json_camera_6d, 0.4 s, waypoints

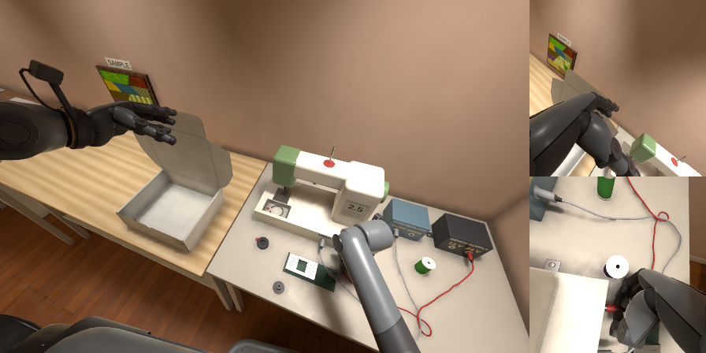R 255 268 703, -41 19 89, 50 87 4, 0, tips 17 33 107, 25 54 109, 6 45 63, -14 43 56. L -200 -104 436, 85 16 50, 33 58 -75, 96, tips 17 13 122, 29 -106 123, 6 -107 125, -18 -107 121. Base. Camera 721, 0 -69 -73
{"right": {"position": [0.255, 0.268, 0.703], "rotation": [0.766, -0.460, 0.448, 0.497, 0.867, 0.041], "gripper": 0.000, "thumb": [0.017, 0.033, 0.107], "index": [0.025, 0.054, 0.109], "middle": [0.006, 0.045, 0.063], "ring": [-0.014, 0.043, 0.056]}, "left": {"position": [-0.200, -0.104, 0.436], "rotation": [0.408, -0.802, -0.436, 0.333, 0.575, -0.747], "gripper": 0.096, "thumb": [0.017, 0.013, 0.122], "index": [0.029, -0.106, 0.123], "middle": [0.006, -0.107, 0.125], "ring": [-0.018, -0.107, 0.121]}, "base": [0.000, 0.000, 0.000]}

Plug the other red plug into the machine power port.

{"right": {"position": [0.256, 0.264, 0.706], "rotation": [0.777, -0.443, 0.447, 0.487, 0.873, 0.019], "gripper": 0.000, "thumb": [0.023, 0.059, 0.092], "index": [0.023, 0.031, 0.092], "middle": [0.006, 0.045, 0.064], "ring": [-0.013, 0.042, 0.057]}, "left": {"position": [-0.200, -0.104, 0.436], "rotation": [0.408, -0.804, -0.433, 0.333, 0.573, -0.749], "gripper": 0.096, "thumb": [0.017, 0.013, 0.122], "index": [0.029, -0.106, 0.124], "middle": [0.006, -0.107, 0.125], "ring": [-0.018, -0.107, 0.121]}, "base": [0.000, 0.000, 0.000]}
